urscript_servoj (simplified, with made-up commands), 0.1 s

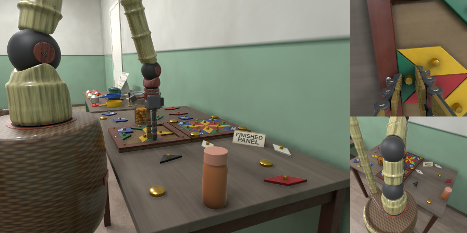R joints -46 14 40 105 0 20 30, 339 325 44, 0 0 -100, -29 96 0, 22. Torso joints 312. Base. Camera 373 -723 371, 6 97 -23, 100 -6 0
servoj([-0.8110, 0.2496, 0.7030, 1.8398, -0.0069, 0.3406, 0.5283])
rq_move(212)
set_torso([0.312])
set_base([0.000, 0.000, 0.0000])

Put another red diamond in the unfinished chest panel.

servoj([-0.8087, 0.2294, 0.6927, 1.8498, -0.0063, 0.3616, 0.5255])
set_base([0.000, 0.000, -0.0002])
